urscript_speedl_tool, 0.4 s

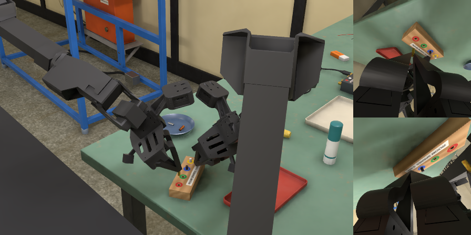R 38 547 736, -56 75 35, -67 -17 -72, 0. L -2 513 677, 57 81 12, -22 0 98, 4. Camera 582, 0 52 86, 100 1 0

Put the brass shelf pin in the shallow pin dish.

speedl(in_tool([0.000, 0.000, 0.000, 0.00, 0.00, 0.00]), a=5) # right
rq_move(255) # right
speedl(in_tool([-0.024, 0.122, -0.056, 0.03, 0.21, 0.10]), a=5) # left
rq_move(255) # left
